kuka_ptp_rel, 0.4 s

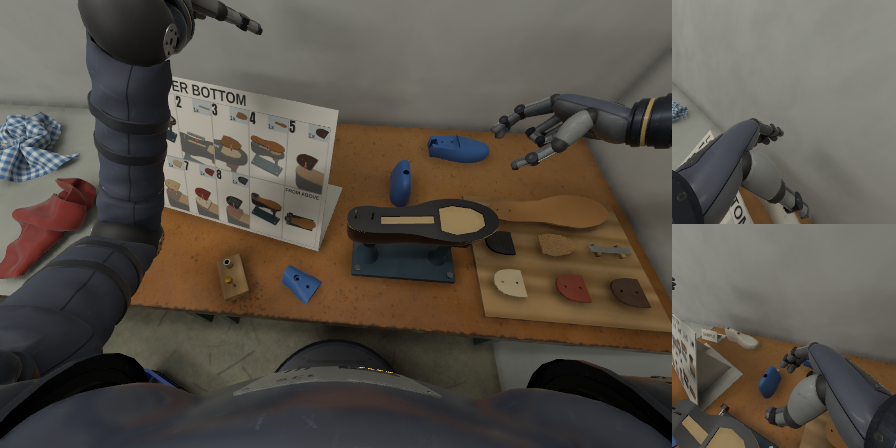R joints 6 66 11 117 97 -66 34, 463 -285 245, -6 70 -71, 100 7 -2, 62, tips 15 10 125, 23 87 126, 6 86 125, -10 40 65, -21 39 59. L joints 49 20 -19 121 7 -95 93, 618 176 371, 71 -49 -50, -62 -77 -12, 96, tips 15 12 123, 21 -106 124, 4 -106 125, -13 -107 122, -28 -104 102. Torso joints 633. Base. Camera 117 1 568, 51 1 -86, 1 -100 0

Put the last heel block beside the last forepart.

R: PTP_REL {A1 21.50, A2 -7.84, A3 -20.66, A4 -12.49, A5 2.73, A6 -8.99, A7 -16.24}
R: GRIP(67.8)
R: SET_thumb({thumb_x -0.5, thumb_y -4.2, thumb_z -0.2})
R: SET_index({index_x -0.4, index_y 1.4, index_z 0.1})
R: SET_middle({middle_x 0.0, middle_y 2.8, middle_z 0.1})
R: SET_ring({ring_x 0.0, ring_y -0.2, ring_z 1.0})
L: PTP_REL {A1 -0.02, A2 0.03, A3 0.04, A4 0.05, A5 0.03, A6 -0.01, A7 0.00}
